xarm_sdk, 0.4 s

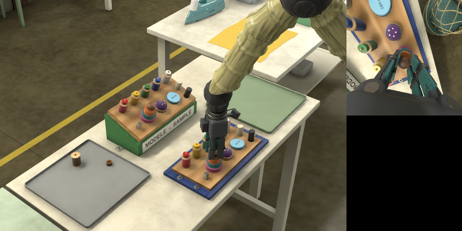R 593 -280 96, 0 0 -100, -30 95 0, 26. Base. Camera 577 1019 1204, 9 -80 -60, -99 -11 0
arm.set_servo_cartesian([592.9, -279.8, 96.5, 179.9, 0.0, -162.5])
arm.set_gripper_position(201)
base.move(0.0, 0.0, 0.0)

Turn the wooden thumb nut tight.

arm.set_servo_cartesian([593.1, -280.4, 96.2, 180.3, 0.0, -193.7])
arm.set_gripper_position(0)
base.move(-0.1, 0.0, 0.0)
